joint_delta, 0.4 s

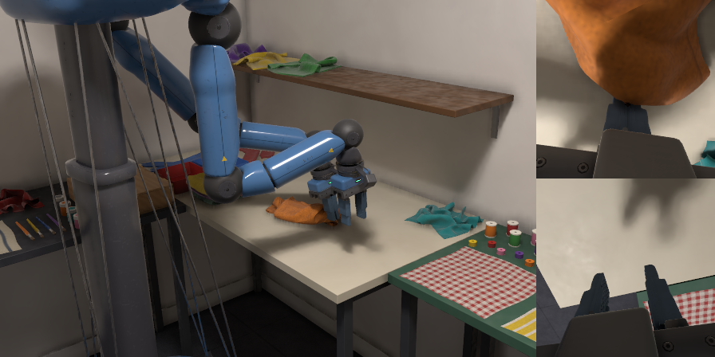R joints 33 -7 119 2 -107 -111, 354 -381 123, 9 -1 -100, 98 -18 9, 42. L joints -46 34 46 2 -69 126, 480 -211 37, 11 -16 -98, 98 -16 14, 4. Torso joints 722. Base. Camera -813 -1255 766, 66 67 -34, 70 -72 -5

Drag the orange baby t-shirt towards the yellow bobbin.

L495504496499500505538 B500500500
